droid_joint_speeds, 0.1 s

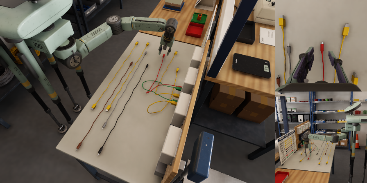R joints -74 97 86 69 -84 -102 -87, 685 440 856, -11 18 -98, 99 7 -10, 46. Torso joints 590. Base. Camera 882 -548 1664, -23 56 -79, 92 38 0

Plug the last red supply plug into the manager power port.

[-0.05, -0.10, 0.04, 0.07, 0.08, 0.07, -0.03, 0.83, 0.001, 0.000, 0.000, 0.00]
